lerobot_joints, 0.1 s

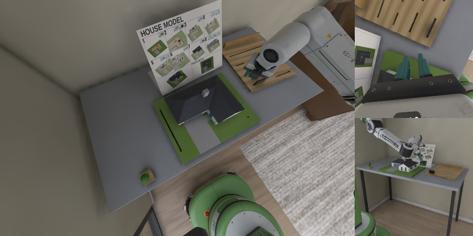R joints 101 62 -88 119 -139 97 72, 664 -306 920, 21 -38 -90, -88 -47 -1, 24. Torso joints 453. Base. Head -29 69. Camera 491 168 1348, 32 -17 -93, -48 -88 0
{"j1.pos": 100.8, "j2.pos": 62.2, "j3.pos": -88.5, "j4.pos": 119.3, "j5.pos": -139.2, "j6.pos": 97.0, "j7.pos": 72.0, "grip.pos": 26, "t1.pos": 452.8, "forward.pos": 0.0, "left.pos": 0.0, "turn_left.pos": 0.0, "pan.pos": -28.5, "tilt.pos": 68.7}

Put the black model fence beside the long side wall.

{"j1.pos": 100.7, "j2.pos": 62.9, "j3.pos": -88.4, "j4.pos": 113.8, "j5.pos": -140.1, "j6.pos": 96.7, "j7.pos": 77.2, "grip.pos": 26, "t1.pos": 452.6, "forward.pos": 0.0, "left.pos": 0.0, "turn_left.pos": 0.0, "pan.pos": -28.6, "tilt.pos": 68.6}
